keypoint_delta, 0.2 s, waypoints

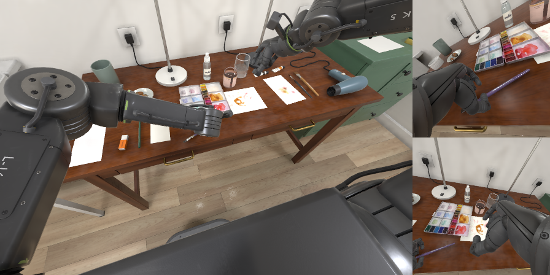R 138 275 436, -44 90 -2, 10 7 99, 25, tips 14 13 91, 13 65 91, 5 37 63, -8 34 55, -18 33 50. L -25 480 372, 12 98 16, 62 5 -78, 12, tips 14 -22 90, 14 -56 92, 5 -37 62, -8 -34 56, -18 -33 50. Camera 509, 0 83 56, 100 0 0

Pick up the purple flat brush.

R500500500t500500500i500500500m500499500r500500500l500500500 L500503499496499504502500497t501496499i501504499m500500499r500500499l500500499
